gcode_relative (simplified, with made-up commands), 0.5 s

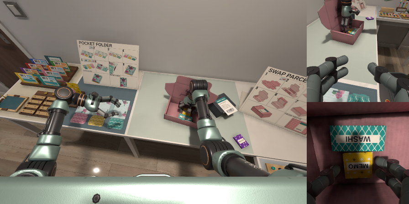R 539 -217 827, 0 0 -100, 31 95 0, 61, tips 0 -40 145, 12 38 147, -12 38 147. L 467 192 969, -1 -88 -47, -100 1 0, 34, tips 0 26 145, 12 -25 147, -12 -25 147. Base. Head 0 56. Camera 125 1 1545, 56 0 -83, 0 -100 0

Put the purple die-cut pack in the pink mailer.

T1 G91 G1 X-1.5 Y-3.7 Z62.0 A0.0 B0.0 C0.0 S62.1
T2 G91 G1 X0.0 Y0.0 Z0.0 A0.0 B0.0 C0.0 S33.4
